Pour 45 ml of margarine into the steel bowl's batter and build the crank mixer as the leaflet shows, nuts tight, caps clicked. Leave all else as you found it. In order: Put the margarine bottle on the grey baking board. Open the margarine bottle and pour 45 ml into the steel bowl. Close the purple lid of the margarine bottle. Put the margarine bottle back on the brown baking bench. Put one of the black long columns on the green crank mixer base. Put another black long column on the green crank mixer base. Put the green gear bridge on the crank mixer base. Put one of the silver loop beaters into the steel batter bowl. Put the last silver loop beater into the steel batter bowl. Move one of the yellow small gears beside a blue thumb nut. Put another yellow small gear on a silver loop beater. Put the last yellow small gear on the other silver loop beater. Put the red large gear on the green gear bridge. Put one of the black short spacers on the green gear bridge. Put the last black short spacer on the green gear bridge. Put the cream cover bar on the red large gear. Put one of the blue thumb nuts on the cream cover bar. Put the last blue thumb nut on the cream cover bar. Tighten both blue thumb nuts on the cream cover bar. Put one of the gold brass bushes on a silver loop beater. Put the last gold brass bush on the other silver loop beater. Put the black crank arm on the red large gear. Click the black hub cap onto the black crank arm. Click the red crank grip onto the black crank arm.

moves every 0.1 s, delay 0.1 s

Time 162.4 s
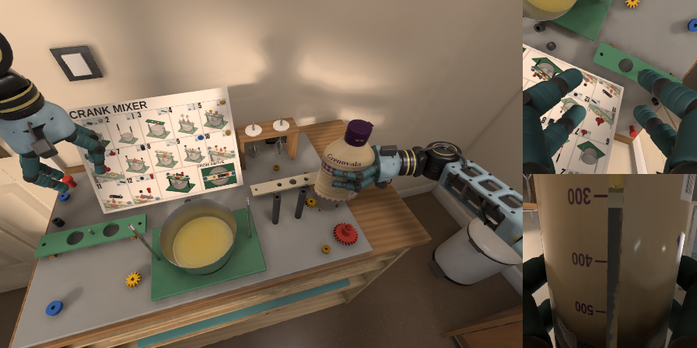C550 R545612349402519511489502401061t518463630i519540631m481537631r481464631e608585268 L416585323500600500423500436045t518531631i519470631m481470631r481530631e376546259 E500550

R500499498500500499500
hold
hold
hold
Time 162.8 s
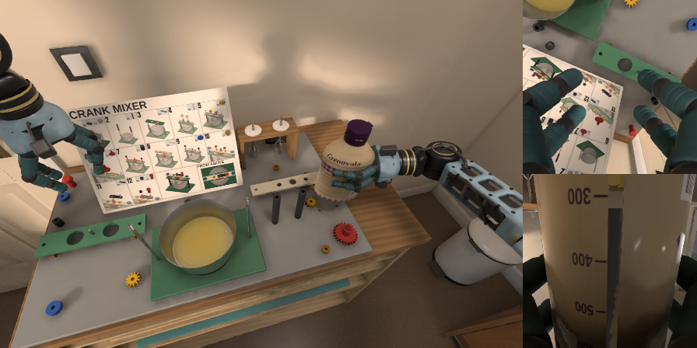C550 R546611350402519509491502400061t518463630i519540631m481537631r481464631e610584270 L418584321500600500424500435045t518531631i519470631m481470631r481530631e378545257 E500550

hold
R501499499 L501500499
R502499499 L502500499
hold
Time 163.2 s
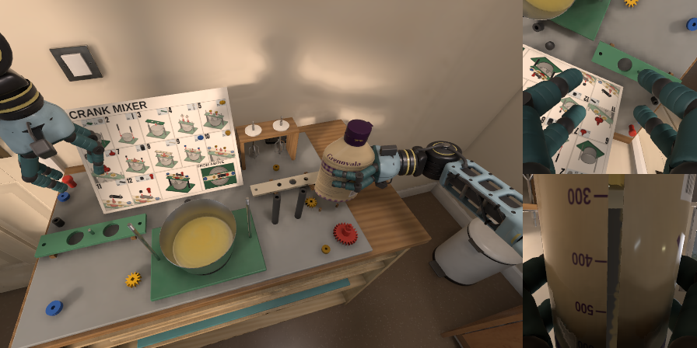C550 R547611350402519509491502400061t518463630i519540631m481537631r481464631e610584270 L418584321500600500424500435045t518531631i519470631m481470631r481530631e378545257 E500550

hold
L500499498
hold
hold
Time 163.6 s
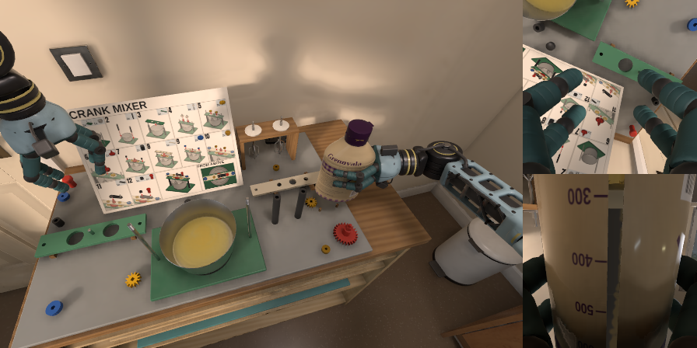C550 R547611350402519509491502400061t518463630i519540631m481537631r481464631e610584270 L418584321500600500424500435045t518531631i519470631m481470631r481530631e378545257 E500550

B501497501
B503489506
B506478512
B509467518
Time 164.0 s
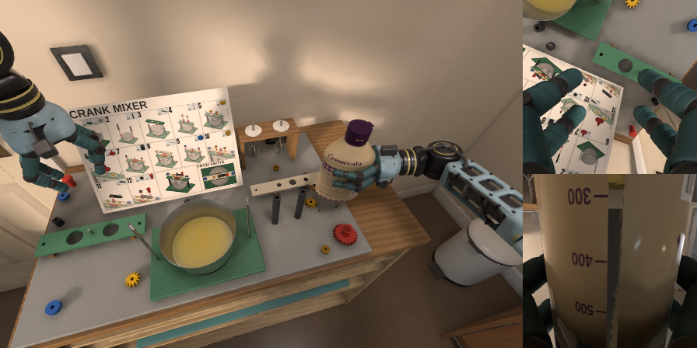C550 R547611351402520509492502400061t518463630i519540631m481537631r481464631e614584273 L419585321500600500425500434045t518531631i519470631m481470631r481530631e382545257 E500550

B512457522
B514449526
B516443530
B518440532
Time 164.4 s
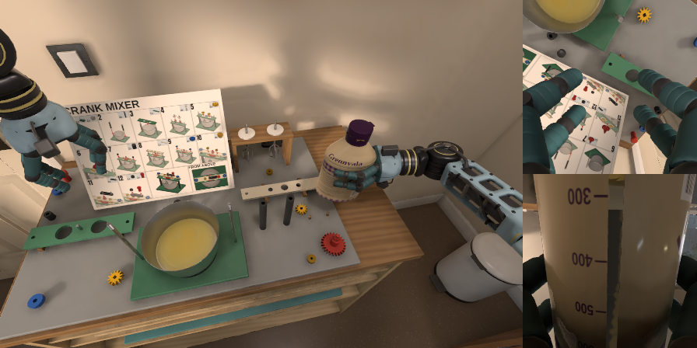C550 R549611353402519510490502400061t518463630i519540631m481537631r481464631e615584275 L421584325500600500424500435045t518531631i519470631m481470631r481530631e384545261 E500550

B518439533
B518440532
B517443530
B515449527
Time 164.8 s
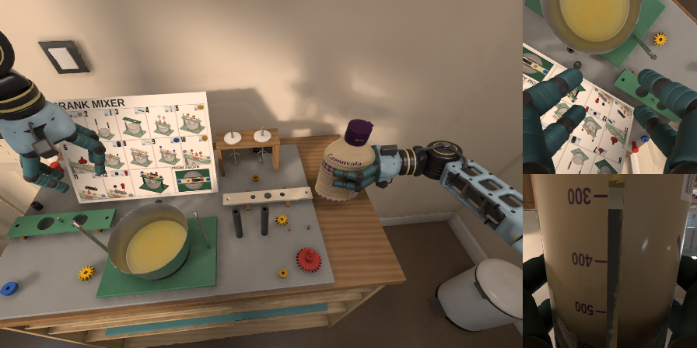C550 R548610353402519509491502400061t518463630i519540631m481537631r481464631e615582275 L420583323500600500424500434045t518531631i519470631m481470631r481530631e383543259 E500550

B512456523
B510465519
B507476513
B503487507
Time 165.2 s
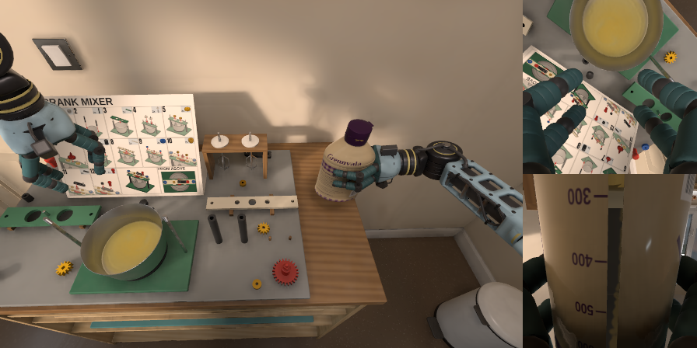C550 R545611353402519508492502400061t518463630i519540631m481537631r481464631e608583274 L417583323500600500425500434045t518531631i519470631m481470631r481530631e377545258 E500550

hold
hold
hold
Rt501524495i499464491m499464490r499535490
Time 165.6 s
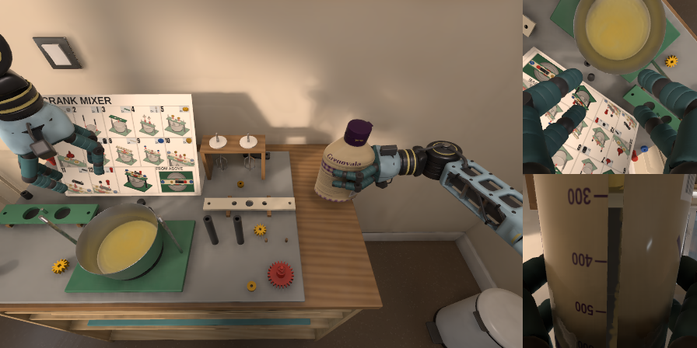C550 R547612348402519511490502401061t518463630i519540631m481537631r481464631e610585267 L418586321500600500423500436045t518531631i519470631m481470631r481530631e377546258 E500550

Ri499464491m499464490r499535490
Ri499464491m499464490r499535490
Ri499464491m499464490r499535490
Ri499463491m499464490r499535490
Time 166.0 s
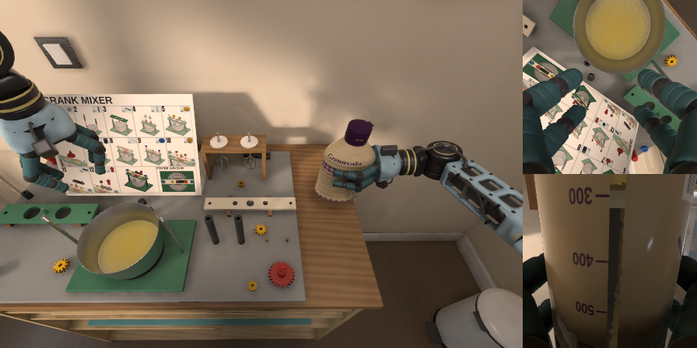C550 R548613349402519511490502401061t519463630i519540631m481537631r481464631e610585268 L419586322500600500423500436045t518531631i519470631m481470631r481530631e378546258 E500550

Ri499463491m499464490r499535490
Ri499464491m499464490r499535490
Ri499464491m499464490r499535490
hold
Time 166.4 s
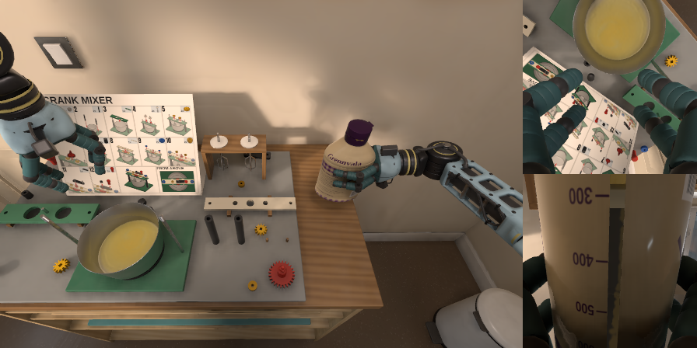C550 R548613348402519511490502401061t519463630i519540631m481537631r481464631e611585268 L419586322500600500423500436045t518531631i519470631m481470631r481530631e379546258 E500550

R500505499
R499515499
R498526499
R498531499
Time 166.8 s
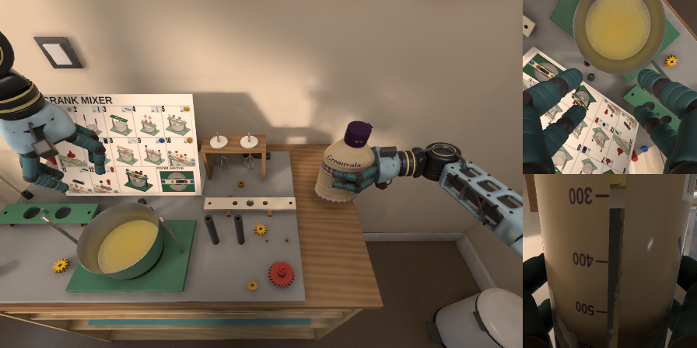C550 R548618349402519511490502401061t519463630i519540631m481537631r481464631e609587269 L419586322500600500423500436045t518531631i519470631m481470631r481530631e378546258 E500550

R499533499
R499533499
R498532499
R498529499
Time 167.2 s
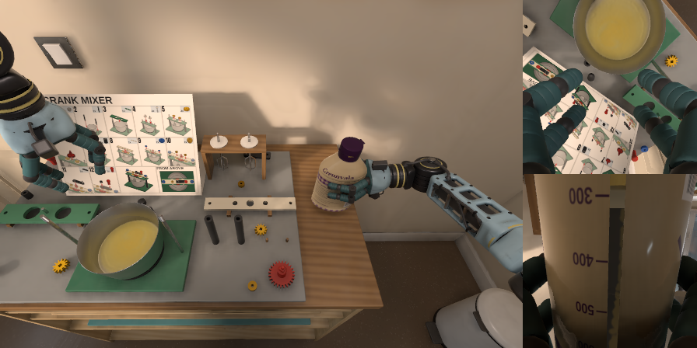C550 R547630349402519510490502401061t519463630i519540631m481537631r481464631e603592271 L419586322500600500423500436045t518531631i519470631m481470631r481530631e378546258 E500550

R499522499
R499512499
hold
hold
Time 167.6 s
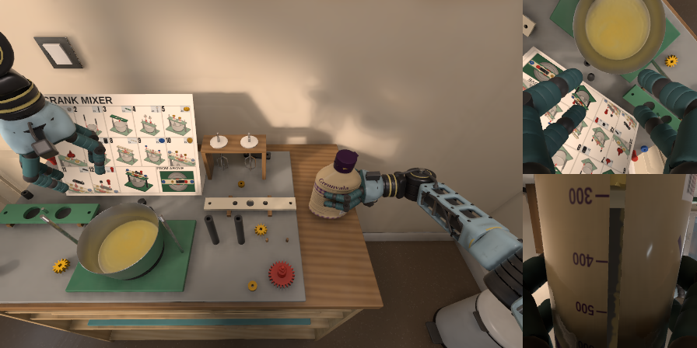C550 R547636349402519511490502401061t519463630i519540631m481537631r481464631e599594273 L419586322500600500423500436045t518531631i519470631m481470631r481530631e378546258 E500550

hold
hold
R501501499
R501503499
